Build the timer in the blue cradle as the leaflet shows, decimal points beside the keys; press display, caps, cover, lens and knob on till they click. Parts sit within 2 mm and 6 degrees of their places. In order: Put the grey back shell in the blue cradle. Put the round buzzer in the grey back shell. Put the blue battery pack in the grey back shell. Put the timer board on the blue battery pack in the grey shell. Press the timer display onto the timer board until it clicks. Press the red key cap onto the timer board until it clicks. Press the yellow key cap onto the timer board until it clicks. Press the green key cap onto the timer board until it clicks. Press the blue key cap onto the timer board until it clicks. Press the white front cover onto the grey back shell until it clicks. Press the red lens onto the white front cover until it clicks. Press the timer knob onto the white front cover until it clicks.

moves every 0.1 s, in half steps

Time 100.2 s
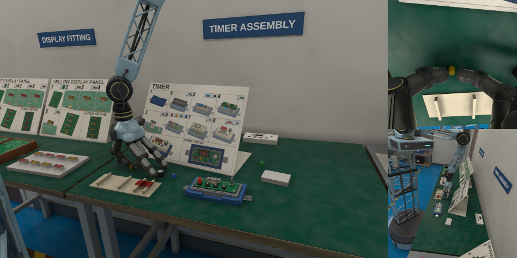C520 R438608460500600500588499453013t500481657i530625657m500517660r470622659e484433465

Rt500505500m500495500
Rm500495500
Rm500495500
Rt500503500m500495500
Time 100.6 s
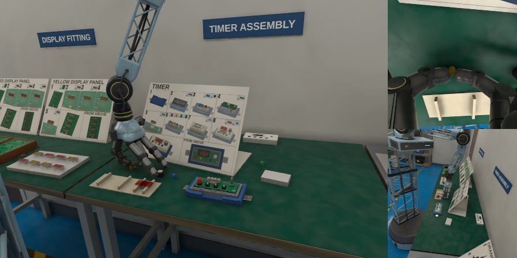C520 R438608460500600500588500453005t500485658i530625657m500513660r470624657e484433465

Rt500500499i500499501m500498499r500500501
Rt500501498i500494506m500496497r500494505
Ri500493506r500493506
Rt500503499i500492506m500495498r500493506
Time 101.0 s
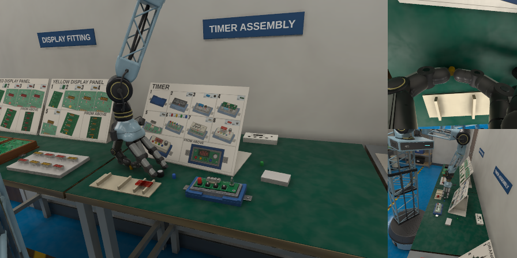C520 R438608460500600500588500453005t500484658i530620661m500512660r470617663e484433465

Ri500493506r500498502
Ri500492506
R500496500
R501476498i500497502r500499501
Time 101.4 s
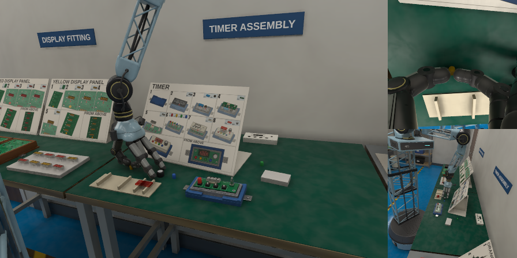C520 R438608460500600500588500453005t500484658i530611668m500512661r470615665e484433465

R508454495500504500500i500498501
R528434482500514500500
R549430467500524500500
R571446454500532500500i500497501
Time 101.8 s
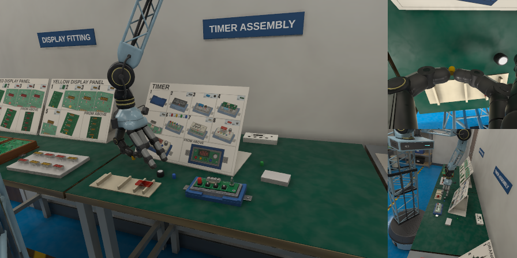C520 R443596457501600500583499444004t500484658i530609669m500512661r470613667e493422460

R583468446499540502500
R588488441499544502500i500497502m500496498
R591498441500544500500
R592504439500544500500
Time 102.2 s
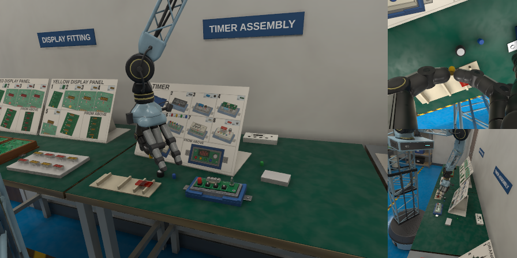C520 R462591445500600500562500422004t500484658i530606671m500512661r470613667e518421444

R591506436500546500500
R594506436500548500500
R594502436500550500500
R592494435500550500500
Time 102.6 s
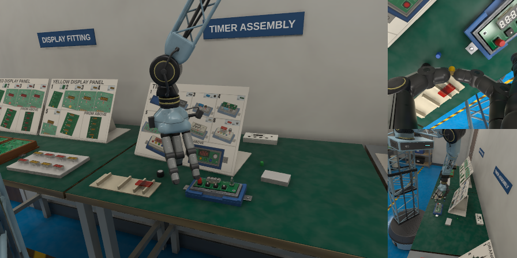C520 R481592432500600500531500405004t500484658i530605671m500512661r470613667e539423420

R589490435500552500500
R585494435498554499500
R578504438498552499500
R555520456500536500500
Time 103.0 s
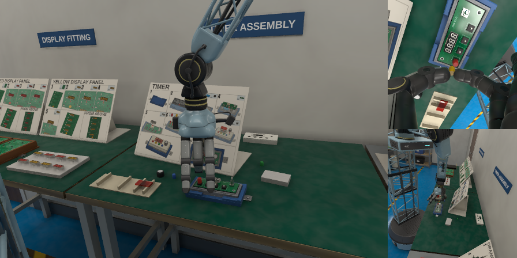C520 R500591418500600499492499400004t500484658i530605671m500512661r470613667e553422394

R527534479500518500500
R506528494
hold
R500502500501500498500
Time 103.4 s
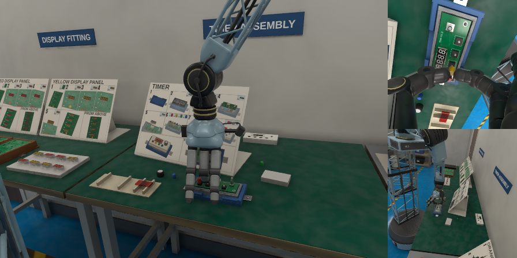C520 R503597415499600499484499401004t500484658i530605671m500512661r470613667e555427389

hold
hold
hold
R500506500
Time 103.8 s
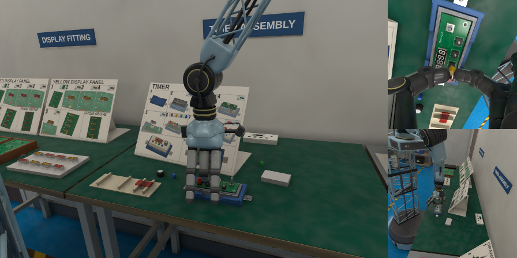C520 R503597415500600500483500401004t500484658i530605671m500512661r470613667e556428388

R502512501t500505497m500493497
R502514501t500507496i500497501m500491495r500499501
R500514500i500496502r500497502
R498514499i500494503m500490495r500496502
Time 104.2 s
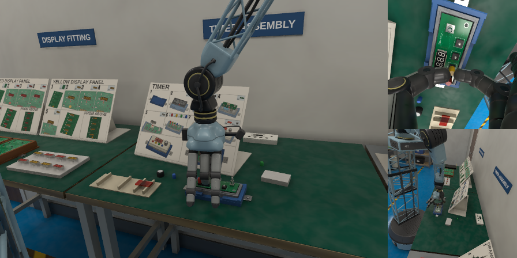C520 R503599416500600500484500401004t500485658i530602672m500512661r470611668e555430388

R498516499i500494503r500497502
Ri500494503r500495503
R500510500r500494504
hold
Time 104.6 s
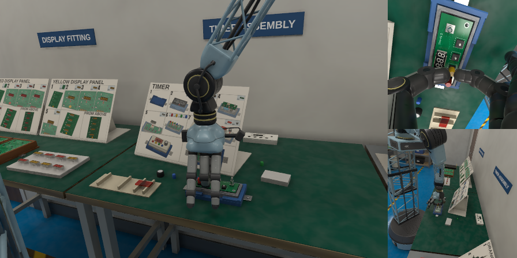C520 R503600416500600500484500401005t500484658i530596676m500512660r470606671e555431388

hold
R500506500
R500502500t500505498i500499500m500492497
Rt500502499m500497499
Rt500499500i500501500m500500499r500501500
Ri500501500m500501500
